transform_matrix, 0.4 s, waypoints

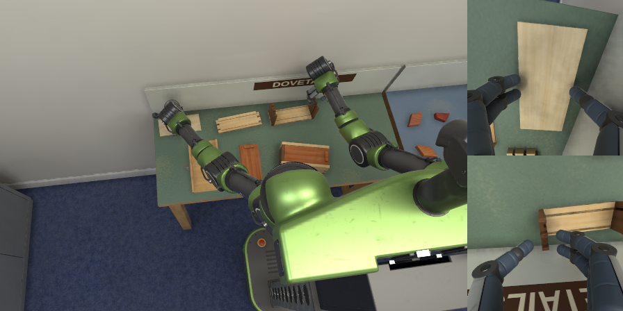R 640 -109 966, 0 7 -100, -7 100 7, 32, tips 0 -25 145, 12 24 147, -12 24 147. L 640 506 865, 1 0 -100, 100 6 1, 67, tips 0 43 143, 12 -41 143, -12 -41 144. Base. Camera -72 389 2256, 36 -8 -93, -13 -99 3
right matrix: -0.998 -0.070 -0.004 0.640 -0.071 0.995 0.066 -0.109 -0.001 0.066 -0.998 0.966; gripper: 0.032; thumb: 0.000 -0.025 0.145; index: 0.012 0.024 0.147; middle: -0.012 0.024 0.147
left matrix: -0.057 0.998 0.007 0.640 0.998 0.057 -0.005 0.506 -0.005 0.007 -1.000 0.865; gripper: 0.067; thumb: 0.000 0.043 0.143; index: 0.012 -0.041 0.143; middle: -0.012 -0.041 0.144
base: 0.000 0.000 0.000

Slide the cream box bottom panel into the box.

right matrix: -0.998 -0.070 -0.005 0.640 -0.070 0.995 0.066 -0.108 0.001 0.066 -0.998 0.966; gripper: 0.031; thumb: 0.000 -0.024 0.145; middle: -0.012 0.025 0.147
left matrix: -0.047 0.999 -0.004 0.641 0.999 0.047 0.000 0.505 0.000 -0.004 -1.000 0.852; thumb: 0.000 0.043 0.142
